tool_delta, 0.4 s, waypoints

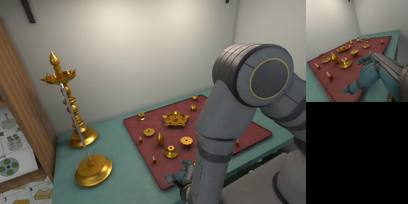R 31 479 398, -57 50 65, 75 0 66, 48, tips 13 -2 104, 13 80 105, 5 36 62. Base. Camera 1378, -5 47 88, 100 10 0

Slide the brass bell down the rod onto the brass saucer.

R528563547486490509501t500499500i500500500m500500500 B500500500
